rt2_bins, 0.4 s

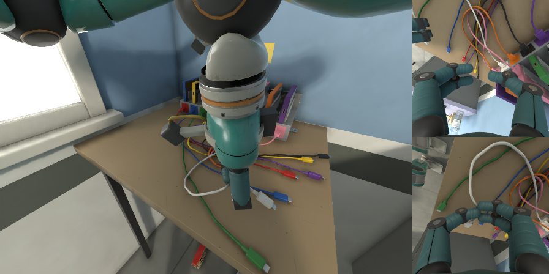R 359 81 56, 20 -6 -98, 86 49 15, 0, tips 0 -8 130, 12 4 131, -12 3 130. L 525 128 155, 0 -33 -94, 89 44 -15, 23, tips 0 21 130, 12 -19 131, -12 -19 130. Base. Head 29 32. Camera 187 43 252, 74 40 -53, 48 -88 0

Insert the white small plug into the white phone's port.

0 149 150 139 95 65 180 255 128 128 128 128 128 128 128 128 128 128 128 128 128 128 128 208 128 128 128 128 128 128 128 128 128 128 128 128 128 128
